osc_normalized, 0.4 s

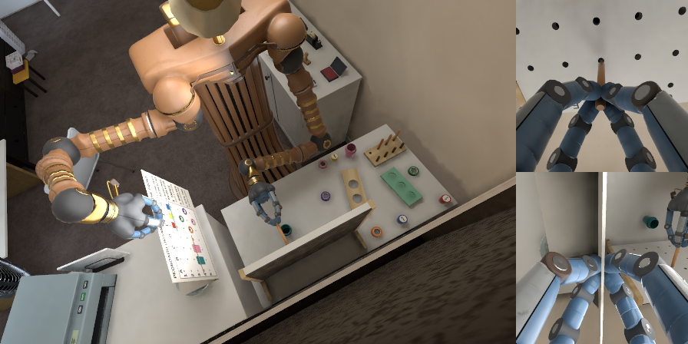R 440 -496 1351, 1 21 -98, 75 65 15, 3, tips 0 -11 178, 12 0 178, 1 11 179, -11 -1 178. L 572 -151 1071, 100 -6 1, 5 78 -63, 8, tips 0 11 179, 13 0 179, 0 -16 179, -14 0 179. Base. Camera 854 -187 2141, -43 7 -90, 48 86 -17

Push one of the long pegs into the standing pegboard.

[0.000, 0.000, 0.000, 0.000, 0.000, 0.000, 1.00, 0.000, 0.000, 0.000, 0.000, 0.000, 0.000, 0.000, 0.000, 0.000, 0.000, 0.000, 0.000, 0.051, 0.004, -0.019, -0.003, -0.040, -0.013, 1.00, 0.000, 0.000, 0.000, 0.000, 0.000, 0.000, 0.000, 0.000, 0.000, 0.000, 0.000, 0.000, 0.000, 0.000, 0.000]
